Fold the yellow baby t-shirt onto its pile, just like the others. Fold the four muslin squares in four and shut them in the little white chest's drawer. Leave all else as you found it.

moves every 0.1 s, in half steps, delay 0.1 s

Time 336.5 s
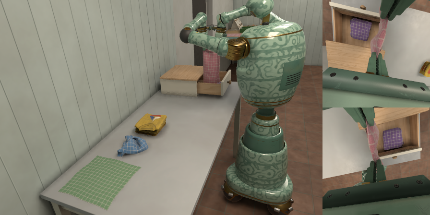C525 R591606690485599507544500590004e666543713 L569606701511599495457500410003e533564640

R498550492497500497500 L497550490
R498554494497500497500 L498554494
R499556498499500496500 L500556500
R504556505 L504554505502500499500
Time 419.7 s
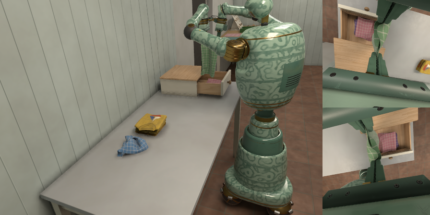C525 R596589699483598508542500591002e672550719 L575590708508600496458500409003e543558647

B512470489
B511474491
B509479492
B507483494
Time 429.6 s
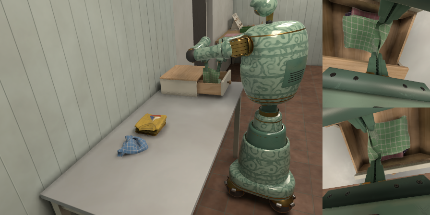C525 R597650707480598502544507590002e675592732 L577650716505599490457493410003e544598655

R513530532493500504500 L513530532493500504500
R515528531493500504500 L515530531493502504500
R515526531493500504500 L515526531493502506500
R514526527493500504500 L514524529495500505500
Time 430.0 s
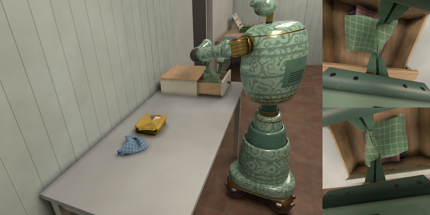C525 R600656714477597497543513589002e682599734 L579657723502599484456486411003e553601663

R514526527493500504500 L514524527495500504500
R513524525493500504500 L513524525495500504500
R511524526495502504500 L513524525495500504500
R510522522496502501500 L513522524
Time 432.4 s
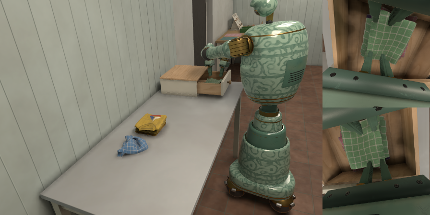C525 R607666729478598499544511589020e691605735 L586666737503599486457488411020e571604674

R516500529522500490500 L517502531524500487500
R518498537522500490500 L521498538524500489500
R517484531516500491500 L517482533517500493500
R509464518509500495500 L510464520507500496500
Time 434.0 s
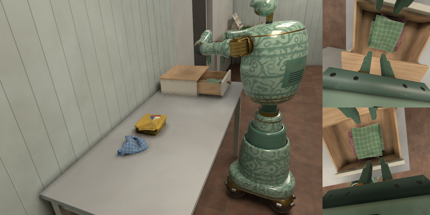C525 R609637724483598508544500590023e688584738 L583638736508600497457500410023e558592669

R498488484 L492490486
L496496495
hold
hold
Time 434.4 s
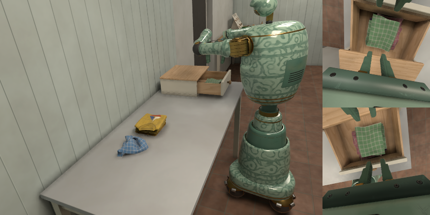C525 R609636723483598508544500590023e687583738 L582637735508600496457500410023e556591668

hold
hold
hold
B499503502
B498507504
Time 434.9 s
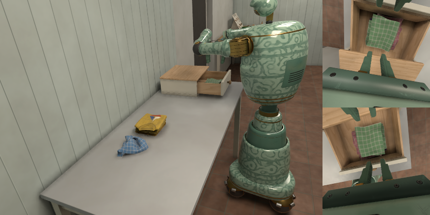C525 R608636723483598508544500590023e687583738 L582637734508600496457500410023e556591668

B497512506
B497516508
B496520510
B495524511
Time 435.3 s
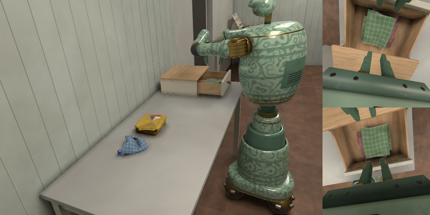C525 R601636717483598508542500591023e679583734 L575637728508600496459500409023e550591661

B493527513
B492530515
B491534517
B491538519
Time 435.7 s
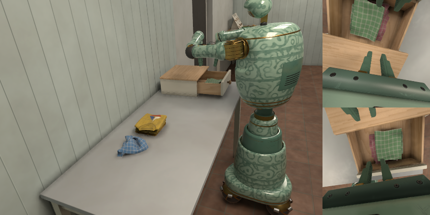C525 R585636704483598507537500593023e665583726 L558637713508600497463500407023e539591647

B490541521
B490543522
B489546523
B488548524
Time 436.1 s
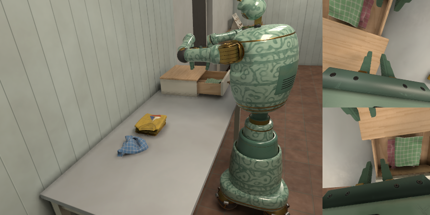C525 R566636686482598506531500595023e644583713 L538637693508600497470500405023e524591627

B487551525
B486553527
B486554527
B486556528
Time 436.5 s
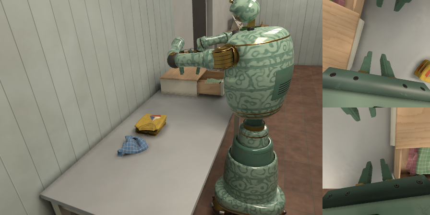C525 R544636662482598505523500597023e621583696 L516637667509600498477500403023e507591600

B486557528
B485558529
B485559530
B485559530
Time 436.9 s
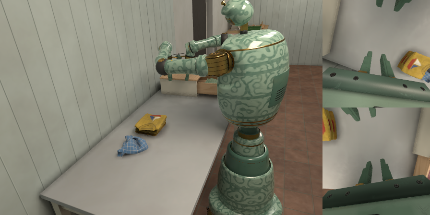C525 R525636637482598503516500599023e596583675 L497637641509600499484500401023e491591570

B485559530
B485558529
B485559529
B485558529
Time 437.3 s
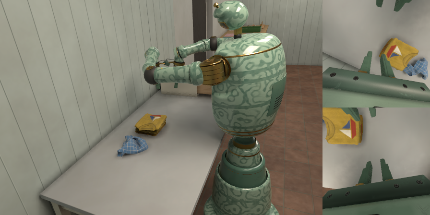C525 R503636604481598501506500600023e573583651 L475637605509600499494500400023e477591538

B485557529
B486555528
B487554527
B487552526
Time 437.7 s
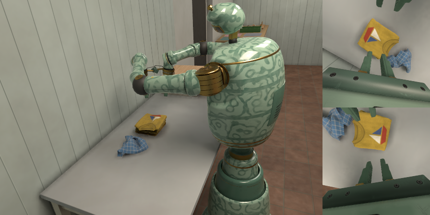C525 R489636578481598500499500600023e553583627 L461637577509600500501500400023e467591506

B487550525
B488547524
B489545523
B490542521
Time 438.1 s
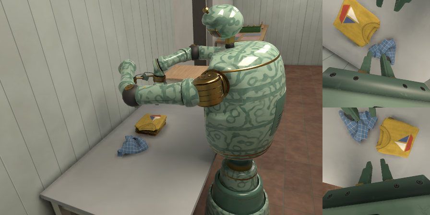C525 R476636548481598499491500600023e538583605 L448637545509600501509500400023e461591478

B490539519
B491536518
B492533517
B493529515
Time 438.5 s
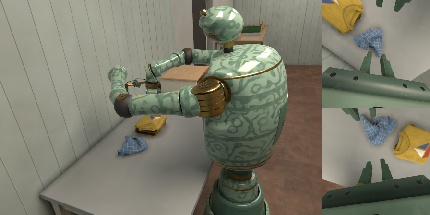C525 R469636528482598498486500599023e527583587 L441637523509600501514500401023e457591456

B494526512
B495522510
B496518509
B497514508
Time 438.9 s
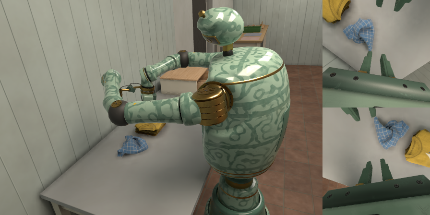C525 R465636517482598497483500599023e521583576 L437637511509600502517500402023e455591443

B498510505
B498506503
hold
hold
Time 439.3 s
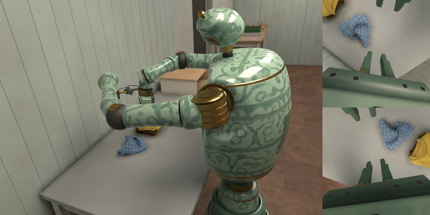C525 R464636513482598497482500598023e519583572 L436637507509600502518500402023e455591439

hold
hold
hold
hold
hold
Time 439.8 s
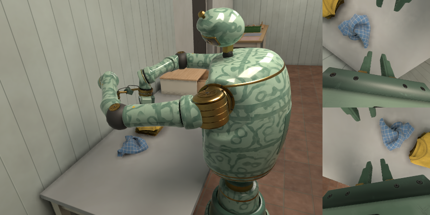C525 R465636514482598497482500598023e519583573 L437637508509600502518500402023e455591439

hold
L499500498
L500498494500498500500 B500500497
L499498488 B500500495
L498498484500498500500 B500500492
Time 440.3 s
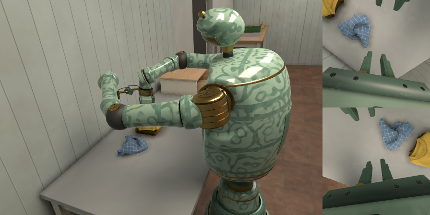C525 R465636514482598497483500599023e520583573 L436637507509600502518500402023e454591438

L495500481500496500500 B500500490
L494500477500494500500 B500500487
L493500473500494500500 B500500486
L492498469500494500500 B500500484
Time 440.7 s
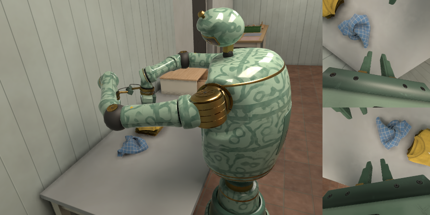C525 R467636519481598498487500599023e524583575 L436637507509600502518500402023e452592438

L493498465500492500500 B500500482
L491500461500492500500 B500500480
L489500459500492500500 B500500479
L488500458500492500500 B500500478
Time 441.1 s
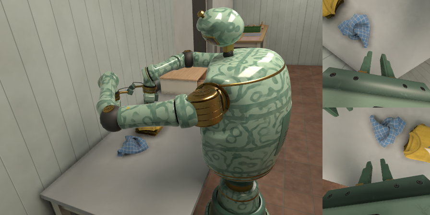C525 R470636524481598499492500600023e530583577 L436637507508600502518500402023e449592437

L490498455500490500500 B500500477
L490498455499490498500 B499500476
L488498456499490498500 B499500475
L487500454498490501500 B500500475
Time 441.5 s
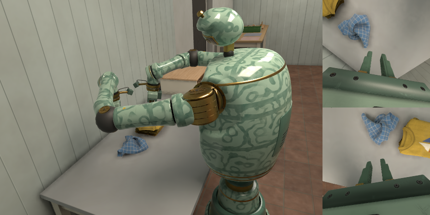C525 R474636531481598500499500600023e538583579 L437637507509600502519500402023e445592436

L487500454498490501500 B500500476
L488500456500490500500 B500500476
L490498457500492500500 B500500477
L490498457500492500500 B500500478
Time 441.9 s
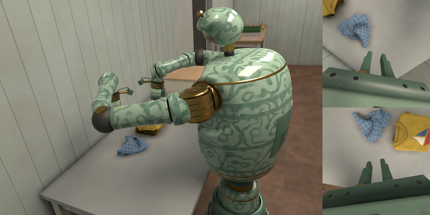C525 R480636538481598501507500600023e546583581 L436637507508600502518500402023e442591435

L489500459500492500500 B500500479
L490500461500492500500 B500500480
L491500465500492500500 B500500482
L492500469499494498500 B500500484
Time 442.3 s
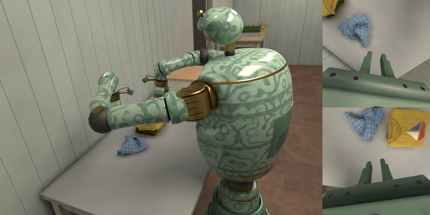C525 R483636542481598502512500599023e553583583 L436637507508600502519501402023e440591435

L495498474499496498500 B500500486
L494498477498496501500 B500500487
L495498481498496501500 B500500490
L496500486500496500500 B500500492
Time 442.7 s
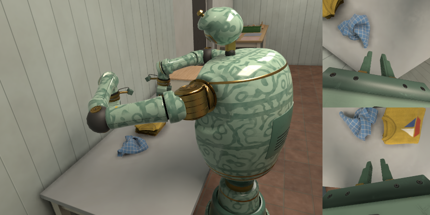C525 R486636546482598503516500599023e557583583 L436637507509600501518500402023e439591435

L499500490 B500500495
hold
hold
hold
R500504500 L500504500
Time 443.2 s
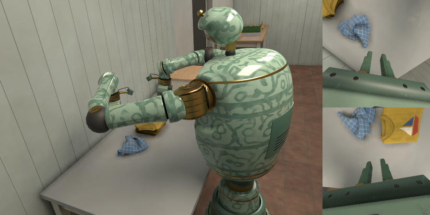C525 R487636546482598503517500599023e558583583 L436637507509600502518500402023e438591435

R500518500e497502503 L500518500e496516501
R500536500e494510508 L500536500e492532500
R500550500e492522510 L500550500e490544501
R501556502498500499500e492530510 L500556500e492548500
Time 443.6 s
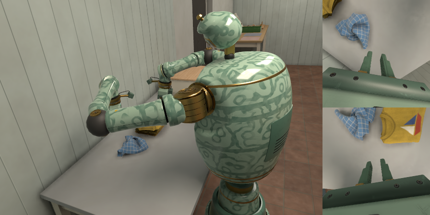C525 R487644546482598503517500599023e557586585 L436644507509600501518500402023e437597435

R502548499e492530510 L502550499e492546500
R502542499500500500500e490530509 L502542499500500500500e490542501
R502540499e490528509 L499540498e490542501
R500542500e490528509 L499540498e490542501
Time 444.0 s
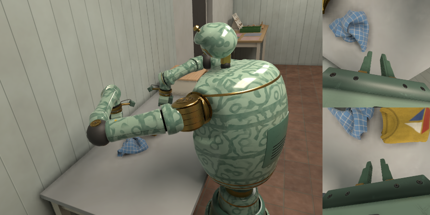C525 R487654547482598503517500599023e556592587 L436655507509600501518500402023e435606435

R501538498e490524509 L502538499e490540501
R501530498e490518509 L502530499e489536499
R501516498e493506506 L501516498e489526499
Re497496503
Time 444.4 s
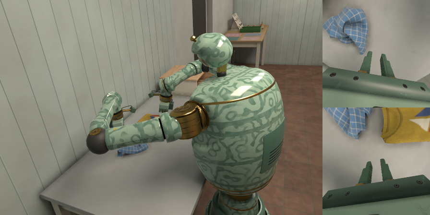C525 R487660546482598503517500599023e554596589 L436661507509600501518500402023e433614435

R502498499
R504498499
hold
hold
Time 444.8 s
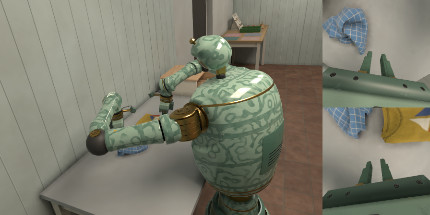C525 R487660546482598503517500599023e554595589 L436661507509600501518500402023e433614435

L489510505502496493503
L477522508507490486507
L470530512509486479500
L464536514508484477504
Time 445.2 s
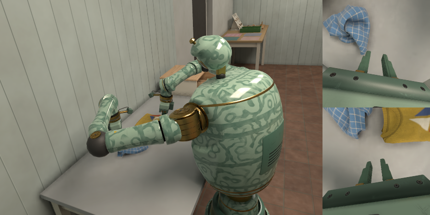C525 R487660546482598503517500599023e554595589 L431666509520598507526501403034e433617435

L461536515508484475500
L459538515509482473503
L459536515510482475500
L461536515510484477503
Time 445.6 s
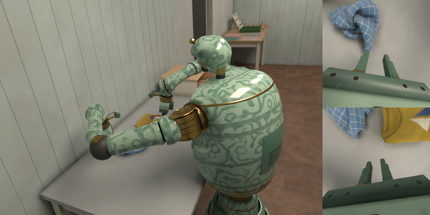C525 R487660546482598503517500599023e554595589 L424673512535592514536501407037e434622438

L467530515509486479500
L472526512506488484500
L485514506504492491500
L494504502
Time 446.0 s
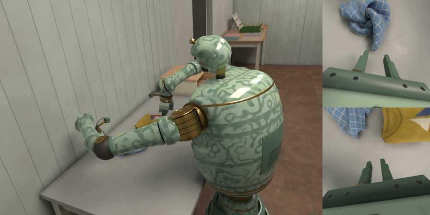C525 R487660546482598503517500599023e554595589 L418678515545586522544500410040e435626444

hold
hold
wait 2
L502502499
L504506501
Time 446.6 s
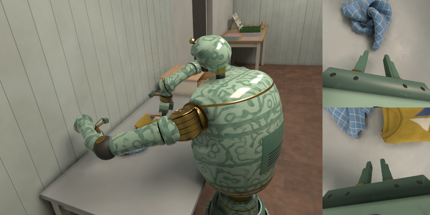C525 R487660546482598503517500599023e554595589 L418679514545587522544500410040e435626444

L507508502
L507508502
L507508502
L507510502
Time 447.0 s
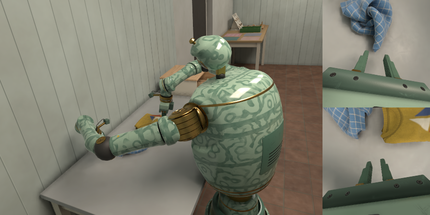C525 R487660546482598503517500599023e554595589 L419680515545587522544500410040e435627444

L507510502
L505508503
L505508503500502500500
L507510502
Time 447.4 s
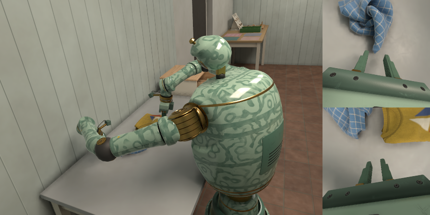C525 R487660546482598503517500599023e554595589 L420683516545587522544500410040e436628444

L507510502
L507508502
L507508502
L507510502
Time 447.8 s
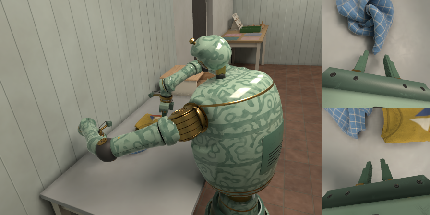C525 R487660546482598503517500599023e554595589 L421685516545587522544500410040e436629444

L507510502
L506508500
L504508501
L505508503
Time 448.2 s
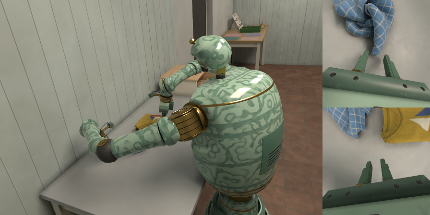C525 R487660546482598503517500599023e554595589 L422687517545587522544500410040e437630444

L507510502
L507510502
L506508500
L505508503
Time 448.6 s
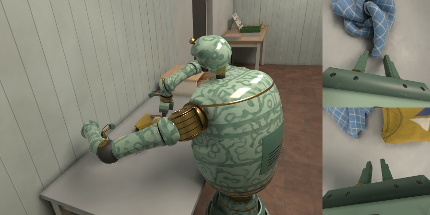C525 R487660546482598503517500599023e554595589 L424689517545587522544500410040e437632445

L505508503
L504506501
hold
hold
